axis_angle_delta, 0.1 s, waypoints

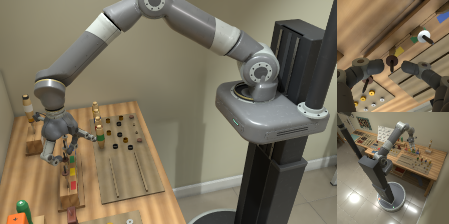R 707 -94 998, 1 0 -100, -72 -69 0, 28, tips 0 -26 158, 30 120 161, 0 24 160, -30 121 160. Base. Camera 631 819 1721, -26 -80 -54, -95 31 1

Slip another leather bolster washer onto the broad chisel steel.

position: -0.1 -0.2 1.6; rotation: 0.70 -0.15 -0.70 0.7; gripper: 3.4; thumb: 0.0 -0.3 0.0; index: 0.0 0.4 -0.3; middle: 0.0 0.4 0.0; ring: 0.0 0.3 -0.3
base: 0.0 0.0 0.0
